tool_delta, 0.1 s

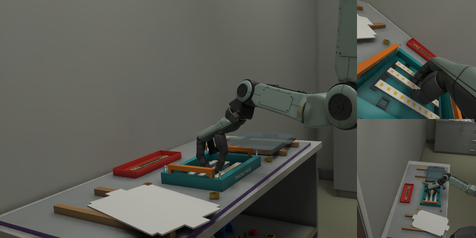R 86 335 1198, -2 100 1, -83 -2 55, 13, tips 20 40 148, 30 72 150, 8 72 150, -14 52 67. Base. Camera 370, -1 15 99, 100 6 0

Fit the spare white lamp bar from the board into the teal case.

R499500500500500500487t501513496i499492498m500494498r500500500 B500500500
